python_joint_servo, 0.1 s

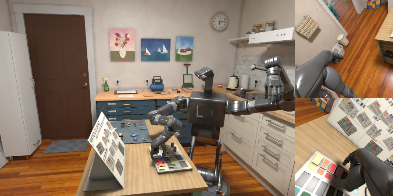R joints 89 25 -69 75 37 -104 95, 663 -214 41, 5 4 -100, 55 -83 0, 26, tips 16 18 124, 16 75 125, 6 44 69, -10 41 60, -21 39 54. L joints 138 61 -65 96 93 -115 36, 414 343 397, 0 0 -100, -100 0 0, 96, tips 15 12 123, 21 -106 124, 4 -106 125, -13 -107 122, -28 -104 102. Torso joints 166. Base. Camera 1556 90 632, -90 -38 -23, -39 92 0
right.servo_j([1.549, 0.440, -1.207, 1.314, 0.650, -1.821, 1.661])
right.gripper.move(0.026)
right.move_thumb(0.016, 0.018, 0.124)
right.move_index(0.016, 0.075, 0.125)
right.move_middle(0.006, 0.044, 0.069)
right.move_ring(-0.010, 0.041, 0.060)
right.move_little(-0.021, 0.039, 0.054)
left.servo_j([2.417, 1.060, -1.139, 1.667, 1.625, -2.009, 0.621])
left.gripper.move(0.096)
left.move_thumb(0.015, 0.012, 0.123)
left.move_index(0.021, -0.106, 0.124)
left.move_middle(0.004, -0.106, 0.125)
left.move_ring(-0.013, -0.107, 0.122)
left.move_little(-0.028, -0.104, 0.102)
torso.move(0.166)
base.move(0.000, 0.000, 0.000)

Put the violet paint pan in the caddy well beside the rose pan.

right.servo_j([1.580, 0.560, -1.199, 1.441, 0.715, -1.802, 1.565])
right.gripper.move(0.028)
right.move_thumb(0.015, 0.017, 0.124)
right.move_index(0.014, 0.076, 0.125)
right.move_middle(0.006, 0.043, 0.073)
right.move_ring(-0.010, 0.041, 0.064)
right.move_little(-0.022, 0.039, 0.056)
left.servo_j([2.416, 1.061, -1.139, 1.670, 1.625, -2.007, 0.623])
